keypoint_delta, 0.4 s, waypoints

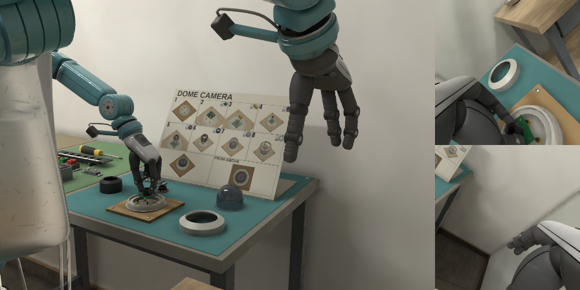R 130 118 508, 0 100 0, 71 0 70, 96, tips 15 -12 123, 21 106 124, 4 106 125. L -175 340 964, 0 100 0, -86 0 52, 8, tips 15 -31 124, 15 -63 126, 7 -45 63. Base. Camera 392, 0 23 97, 100 -1 0

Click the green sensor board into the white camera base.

L497502499509501495496500503t501493498i501507498m500500501 B500500500
